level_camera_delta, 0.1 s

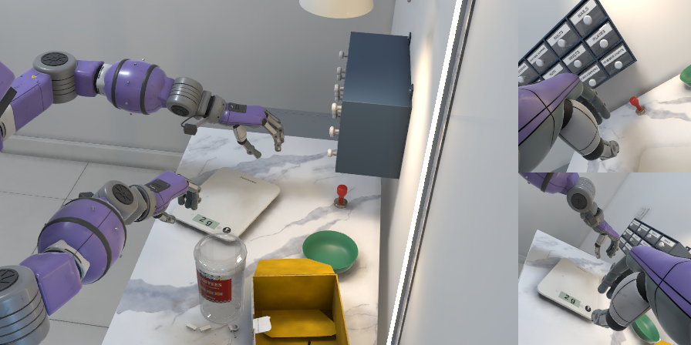R -149 855 997, 23 91 34, 52 -41 75, 26, tips 15 26 124, 21 67 125, 4 67 125, -12 68 121. L 30 883 1243, 47 88 -1, -88 47 2, 34, tips 15 -21 125, 21 -71 125, 4 -70 125, -13 -72 122. Camera 1000, 1 61 79, 100 -1 0

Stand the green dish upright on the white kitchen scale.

R493463457500499500501t500500500i500500500m500500500r500500500 L503504457500503499494t500497500i500504500m500503500r500504500
